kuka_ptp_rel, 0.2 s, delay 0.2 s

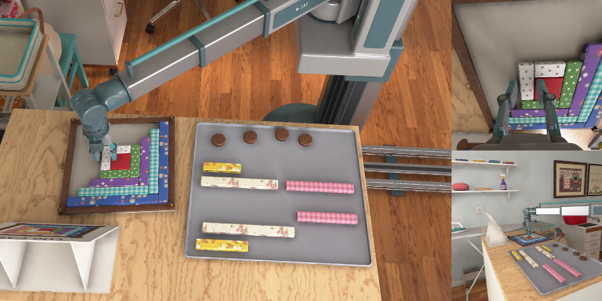R joints -39 88 197 198 0 -88 123, 716 533 35, 0 -1 -100, -100 -10 0, 37. Torso joints 660. Camera 373 1256 1220, -1 -54 -84, -100 -3 3

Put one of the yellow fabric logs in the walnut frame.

PTP_REL {A1 -1.14, A2 0.89, A3 -9.6, A4 -9.6, A5 -0.02, A6 -0.90, A7 -5.05}
